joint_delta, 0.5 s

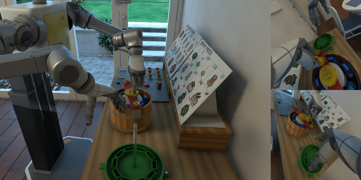R joints -11 90 12 131 98 -55 -11, 461 -409 1056, 0 0 -100, 68 73 0, 104, tips 9 -10 133, 25 112 135, 6 113 135, -11 113 131. L joints 65 20 -60 111 55 -72 26, 530 -164 1029, 0 -2 -100, -34 94 -2, 5, tips 16 -36 134, 17 -66 135, 7 -48 68, -11 -47 60. Torso joints 773. Base. Camera 637 -931 1463, -11 86 -50, 99 14 2

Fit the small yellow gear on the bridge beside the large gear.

Rt500500500i500500500m500500500r500500500 L491498493496490507497495t501483495i503516495m500500500r500501500 B500500500
